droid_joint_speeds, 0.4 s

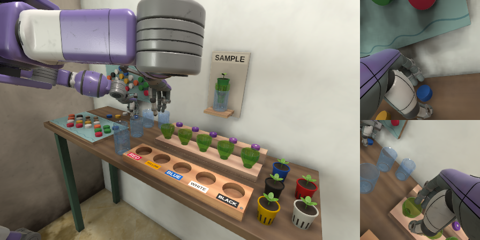R joints 97 95 -79 135 -122 57 -130, 409 -327 968, 0 -1 -100, 100 0 0, 32, tips 15 23 124, 23 71 126, 6 70 125, -10 40 66. L joints 93 -1 -90 52 23 -63 90, 670 -56 824, 18 -5 -98, -95 -26 -16, 47, tips 15 -16 125, 23 -78 125, 6 -78 125, -10 -40 65. Torso joints 429. Base. Camera -195 -610 1189, 89 29 -36, 32 -95 4

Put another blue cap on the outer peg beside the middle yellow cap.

[0.00, 0.00, 0.00, 0.00, 0.00, 0.01, 0.00, 0.66, 0.000, 0.000, 0.000, 0.000, 0.000, 0.000, 0.000, 0.000, 0.000, 0.000, 0.000, 0.000, 0.02, -0.19, 0.09, -0.43, 0.28, 0.06, -0.38, 0.70, 0.003, -0.027, -0.005, 0.000, 0.019, -0.002, 0.000, 0.019, -0.002, 0.000, 0.000, -0.003, 0.000, 0.000, 0.000, 0.000]
